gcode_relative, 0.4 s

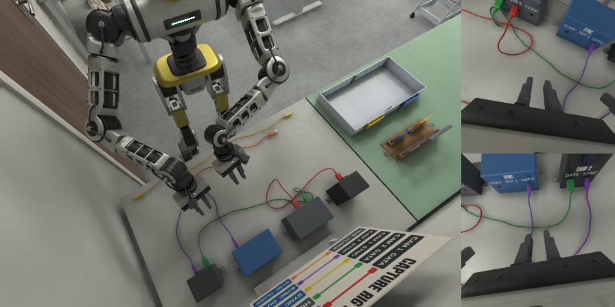R 593 -165 116, 48 15 -87, 30 -95 0, 23. L 544 -9 117, 49 15 -86, 30 -95 0, 23. Base. Camera 776 -123 926, -38 14 -91, 41 91 -3

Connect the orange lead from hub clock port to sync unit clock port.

T1 G91 G1 X0.3 Y0.2 Z0.2
T2 G91 G1 X0.0 Y0.5 Z0.0
M100 (base) -87.0 -4.8 6.4
